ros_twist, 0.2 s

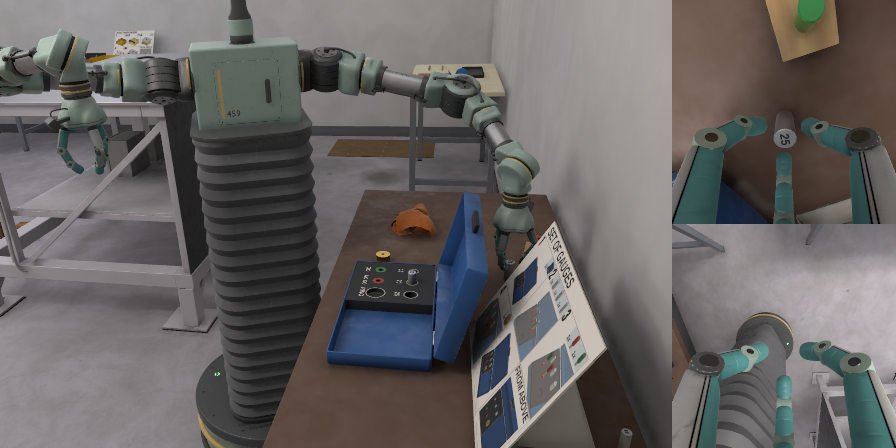R 338 -359 367, -1 0 -100, -82 -57 1, 39, tips 0 -28 146, 24 14 147, -24 14 147. L 452 586 58, 0 0 -100, 37 93 0, 42, tips 0 29 146, 26 -14 147, -25 -14 147. Base. Camera 1623 -62 735, -90 16 -40, 20 98 -4

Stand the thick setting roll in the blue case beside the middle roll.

right_twist: {linear: {x: 0.000, y: 0.000, z: 0.000}, angular: {x: 0.00, y: 0.00, z: 0.00}}
right_gripper: {position: 0.039}
right_thumb: {thumb_x: 0.000, thumb_y: 0.000, thumb_z: 0.000}
right_index: {index_x: 0.000, index_y: 0.000, index_z: 0.000}
right_middle: {middle_x: 0.000, middle_y: 0.000, middle_z: 0.000}
left_twist: {linear: {x: 0.000, y: -0.003, z: -0.019}, angular: {x: 0.00, y: 0.00, z: 0.00}}
left_gripper: {position: 0.042}
left_thumb: {thumb_x: 0.000, thumb_y: 0.000, thumb_z: 0.000}
left_index: {index_x: 0.000, index_y: 0.000, index_z: 0.000}
left_middle: {middle_x: 0.000, middle_y: 0.000, middle_z: 0.000}
cmd_vel: {linear: {x: 0.000, y: 0.000}, angular: {z: 0.00}}
